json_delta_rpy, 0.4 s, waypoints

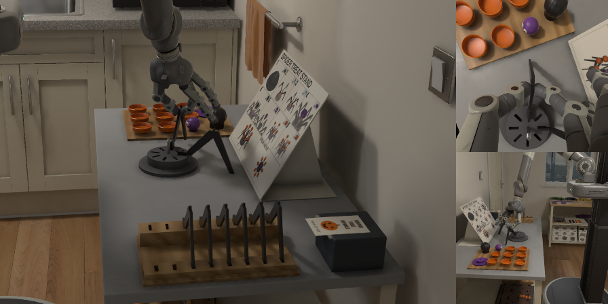R 558 109 125, 21 32 -92, 90 -42 6, 0, tips 0 -12 175, 30 95 176, 0 10 177, -30 100 175. Base. Camera 263 -1825 781, 20 91 -37, 98 -21 3

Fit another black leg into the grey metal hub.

{"arm": {"position": {"x": -0.2, "y": -0.6, "z": -10.7}, "grip": 0.04, "thumb": {"thumb_x": 0.0, "thumb_y": -3.8, "thumb_z": 0.2}, "middle": {"middle_x": 0.0, "middle_y": 3.6, "middle_z": 0.5}, "ring": {"ring_x": 0.0, "ring_y": -0.2, "ring_z": 0.1}}, "base": {"forward": 0.2, "left": 0.0, "turn_left": 0.0}}
